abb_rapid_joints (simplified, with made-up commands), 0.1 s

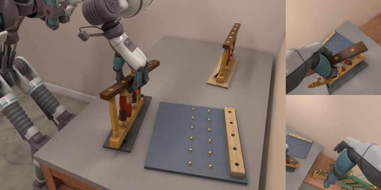R joints 130 64 -50 105 -98 107 -145, 644 -392 512, 0 0 -100, 100 0 0, 119, tips 21 -14 152, 30 130 154, 6 130 155. L joints 134 21 -94 111 75 -94 93, 645 -82 188, -20 8 -98, -98 -11 19, 17, tips 22 -37 155, 34 -73 154, 9 -76 155. Torso joints 375. Base. Camera 1012 -674 627, -38 73 -57, 89 46 0
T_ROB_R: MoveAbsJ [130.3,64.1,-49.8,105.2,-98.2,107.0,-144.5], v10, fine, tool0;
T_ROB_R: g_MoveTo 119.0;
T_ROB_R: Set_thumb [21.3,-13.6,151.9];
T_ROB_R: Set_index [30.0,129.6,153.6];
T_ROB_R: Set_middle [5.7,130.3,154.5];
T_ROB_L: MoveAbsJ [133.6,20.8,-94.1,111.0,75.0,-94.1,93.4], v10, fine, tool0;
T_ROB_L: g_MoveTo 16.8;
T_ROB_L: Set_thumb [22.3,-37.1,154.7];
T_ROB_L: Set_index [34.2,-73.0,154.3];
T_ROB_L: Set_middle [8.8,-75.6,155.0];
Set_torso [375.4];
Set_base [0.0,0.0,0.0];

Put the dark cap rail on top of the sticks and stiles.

T_ROB_R: Set_thumb [21.2,-13.5,151.9];
T_ROB_R: Set_index [30.0,129.5,153.6];
T_ROB_R: Set_middle [5.7,130.2,154.5];
T_ROB_L: MoveAbsJ [133.5,21.7,-93.7,111.8,74.8,-94.1,95.1], v40, fine, tool0;
T_ROB_L: g_MoveTo 1.9;
T_ROB_L: Set_thumb [21.6,-44.1,153.2];
T_ROB_L: Set_index [33.8,-72.3,154.7];
T_ROB_L: Set_middle [9.5,-73.1,154.4];
